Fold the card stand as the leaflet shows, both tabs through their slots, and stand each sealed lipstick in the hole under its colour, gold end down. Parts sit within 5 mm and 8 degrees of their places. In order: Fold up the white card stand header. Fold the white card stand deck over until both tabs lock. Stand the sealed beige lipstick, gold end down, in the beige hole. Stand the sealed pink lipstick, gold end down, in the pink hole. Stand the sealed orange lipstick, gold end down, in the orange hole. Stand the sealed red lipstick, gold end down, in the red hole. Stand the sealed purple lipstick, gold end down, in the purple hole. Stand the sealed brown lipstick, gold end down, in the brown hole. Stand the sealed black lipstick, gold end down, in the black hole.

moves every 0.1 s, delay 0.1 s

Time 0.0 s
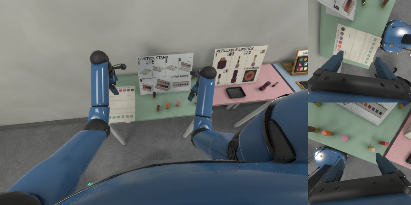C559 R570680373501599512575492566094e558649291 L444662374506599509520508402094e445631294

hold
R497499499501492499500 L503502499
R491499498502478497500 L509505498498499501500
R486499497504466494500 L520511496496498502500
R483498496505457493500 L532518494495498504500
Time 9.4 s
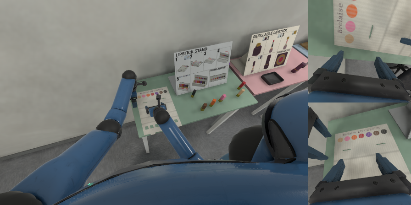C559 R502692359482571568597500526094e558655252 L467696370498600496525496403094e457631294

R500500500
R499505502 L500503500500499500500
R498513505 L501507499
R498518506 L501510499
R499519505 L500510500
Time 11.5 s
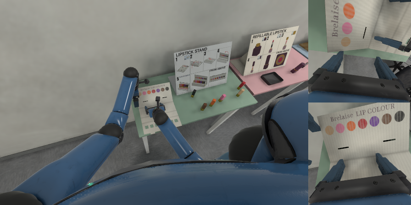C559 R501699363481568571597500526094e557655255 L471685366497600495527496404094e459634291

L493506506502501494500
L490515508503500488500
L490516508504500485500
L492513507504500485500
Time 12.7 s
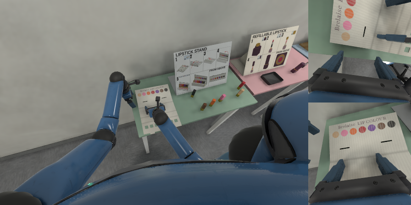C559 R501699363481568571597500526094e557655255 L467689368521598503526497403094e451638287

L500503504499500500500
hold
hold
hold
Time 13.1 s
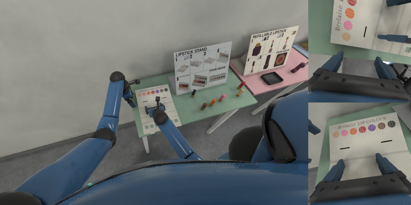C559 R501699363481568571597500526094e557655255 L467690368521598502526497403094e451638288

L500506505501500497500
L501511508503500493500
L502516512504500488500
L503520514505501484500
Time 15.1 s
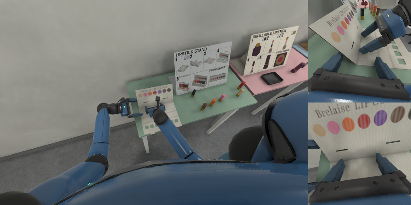C559 R501699363481568571597500526094e557655255 L480695357584545531525518405094e443650263

R504511497 L502509500
R504503495495501499500
R503492489496502499500
R501481479
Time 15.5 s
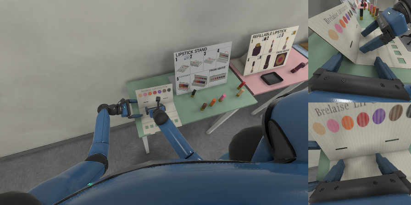C559 R502699361482570569597500525094e557655254 L480696357585543529524517404094e443650264

R498483463497501499500
R496494451497500499497
R498502451497500500500
R501506457497500500495
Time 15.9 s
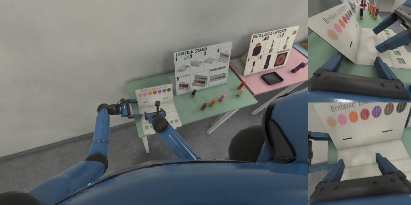C559 R501693345484572567597500524094e565653247 L480696356585543529524515404094e443650264

R503507470
R503506482
R502504491
hold
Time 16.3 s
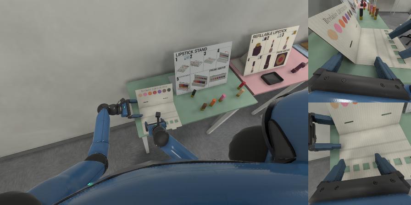C559 R502695331484574565597500524089e575651243 L480696356585544528524515404094e443650264

hold
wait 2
R500501501
R500501502
R500501502
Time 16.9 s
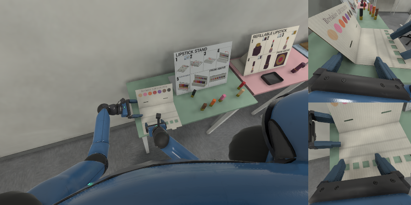C559 R502695330484574565597500524089e576650243 L480696356585544528524515404094e443650264

hold
hold
R500506500
R501511500
R501512500
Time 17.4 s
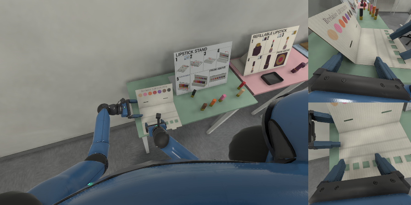C559 R502697330484574565597500524089e575650243 L480696356585544528524515404094e443650264

R501511500
hold
R500507501499501499480
hold
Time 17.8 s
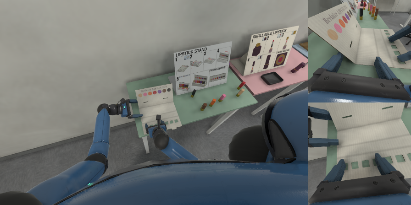C559 R503699330483573566597500524089e576650243 L480696356585544529524516404094e443650264

hold
hold
hold
hold
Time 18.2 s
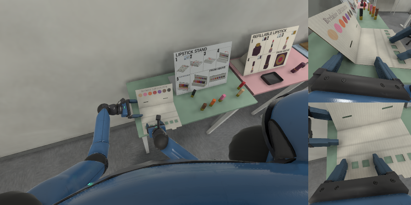C559 R502699330484573566597500523077e576650244 L480696357585544529524516404094e443650264

R501506502
R501502502498500499490
R501497502497500499500
R500492503495500499500
R500487504494500498500
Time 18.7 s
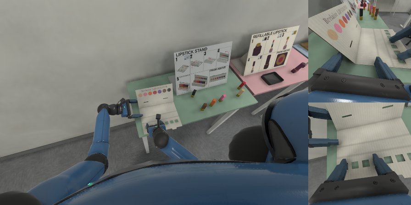C559 R503698329485576563597500524077e575651243 L480696356586543528524515404094e443650264

R499484506494500498500
R498483507493500498500
R498484509493500498500
R498485511493500499500
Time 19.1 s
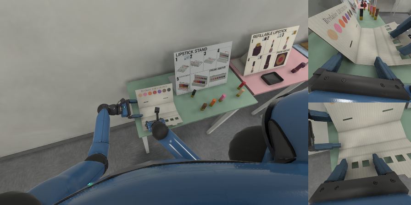C559 R502692331487584553597499524076e569652246 L480696356585543529525515404094e443650264

R498488511495500499500
R498491509496501499513
R498495506
R499497504
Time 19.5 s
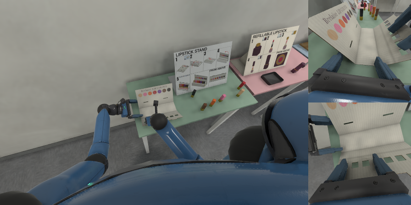C559 R502688335489588546597500524076e562654251 L480696356585543529525515404094e443650264

hold
hold
hold
R500501499
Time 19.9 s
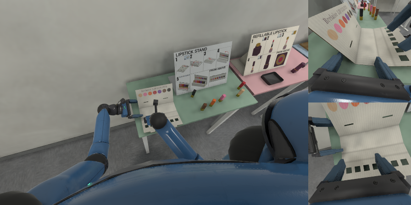C559 R501687335489588547597500524089e561654252 L480696356585543529524515404094e443650264

R502501492499500500500
R505501483498500500504
R508501468497500499500
R510504458496500499500
